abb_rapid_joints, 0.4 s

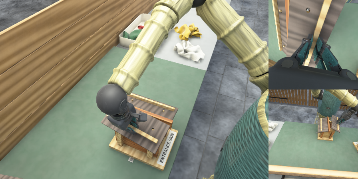R joints 125 4 72 109 -58 -87 -90, 511 150 246, 0 -34 -94, -4 94 -34, 14. Torso joints 613. Base. Camera 231 499 880, 42 -57 -70, -81 -59 -1
MoveAbsJ [125.0,4.2,72.5,109.1,-58.2,-87.1,-89.5], vmax, fine, tool0;
g_MoveTo 13.6;
Set_torso [613.2];
Set_base [0.0,0.0,0.0];

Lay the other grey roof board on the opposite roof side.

MoveAbsJ [123.3,2.2,72.5,109.5,-62.2,-86.4,-94.6], vmax, fine, tool0;
g_MoveTo 0.0;
Set_torso [614.0];
Set_base [0.2,0.0,0.0];
